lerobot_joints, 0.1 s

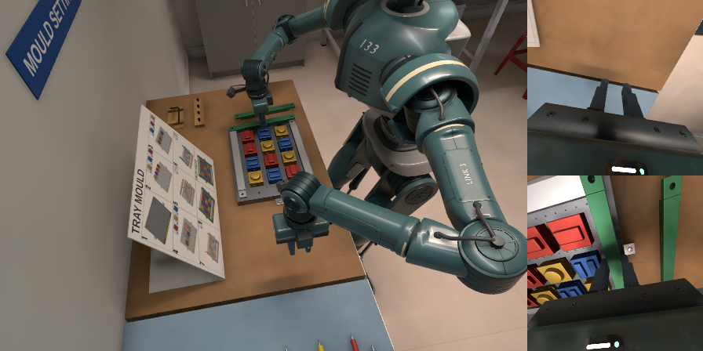R joints 43 49 -62 121 -117 98 63, 343 -191 47, -7 0 -100, 1 -100 0, 22. L joints 68 83 -79 127 -99 83 -45, 330 340 118, 0 0 -100, -100 -1 0, 26. Torso joints 431. Base. Camera 426 718 832, -5 -65 -76, -99 15 -6
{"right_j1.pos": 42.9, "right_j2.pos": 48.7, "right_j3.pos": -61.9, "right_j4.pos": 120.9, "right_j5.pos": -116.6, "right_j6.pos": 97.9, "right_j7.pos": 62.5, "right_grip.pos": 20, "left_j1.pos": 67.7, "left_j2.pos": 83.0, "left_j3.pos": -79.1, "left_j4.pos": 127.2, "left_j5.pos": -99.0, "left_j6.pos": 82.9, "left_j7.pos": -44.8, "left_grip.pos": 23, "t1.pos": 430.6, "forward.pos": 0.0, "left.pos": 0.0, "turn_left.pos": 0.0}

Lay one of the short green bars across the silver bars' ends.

{"right_j1.pos": 42.7, "right_j2.pos": 48.5, "right_j3.pos": -62.1, "right_j4.pos": 120.2, "right_j5.pos": -117.0, "right_j6.pos": 97.4, "right_j7.pos": 62.1, "right_grip.pos": 0, "left_j1.pos": 67.7, "left_j2.pos": 82.9, "left_j3.pos": -79.2, "left_j4.pos": 127.1, "left_j5.pos": -99.0, "left_j6.pos": 82.9, "left_j7.pos": -44.8, "left_grip.pos": 23, "t1.pos": 430.7, "forward.pos": -0.1, "left.pos": 0.0, "turn_left.pos": 0.0}
